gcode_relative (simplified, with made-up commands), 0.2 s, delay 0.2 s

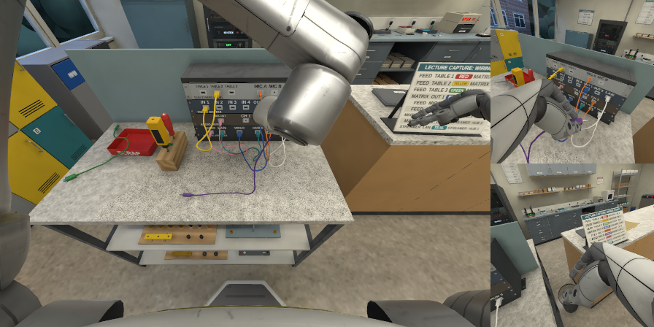R 519 -468 1162, 45 46 -76, 71 -70 0, 14, tips 15 29 134, 16 72 136, 7 47 80, -11 43 71. L 502 -104 1159, 48 -47 -74, -70 -72 0, 1, tips 16 -36 135, 18 -59 136, 7 -49 67, -11 -46 60. Base. Head 0 48. Camera 132 -4 1411, 67 0 -74, 0 -100 0

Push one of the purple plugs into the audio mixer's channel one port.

T1 G91 G1 X14.5 Y22.7 Z-5.6 A2.7 B0.9 C3.0 S14.4
T2 G91 G1 X11.6 Y38.4 Z-34.0 A-5.7 B5.7 C11.0 S0.0
T2 M100 (index) 0.4 0.9 -0.2
